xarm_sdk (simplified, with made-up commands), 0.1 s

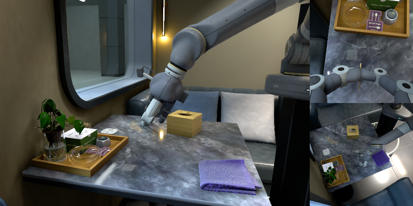R 707 -119 138, 33 -32 -89, -71 -71 -1, 0, tips 0 -11 157, 30 110 168, 0 6 159, -30 111 167. Camera 1035 456 354, -52 -83 -21, -85 53 1
arm.set_servo_cartesian([707.3, -118.7, 138.3, -179.7, -27.5, -45.1])
arm.set_gripper_position(0)
arm.move_thumb(0.0, -10.7, 157.1)
arm.move_index(30.3, 109.7, 168.3)
arm.move_middle(0.0, 6.0, 159.5)
arm.move_ring(-30.3, 110.7, 167.5)

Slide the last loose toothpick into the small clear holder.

arm.set_servo_cartesian([716.0, -163.2, 161.4, -180.1, -40.3, -45.3])
arm.move_thumb(0.0, -7.8, 155.9)
arm.move_index(30.3, 109.8, 168.2)
arm.move_middle(0.0, 2.0, 157.3)
arm.move_ring(-30.3, 110.7, 167.6)
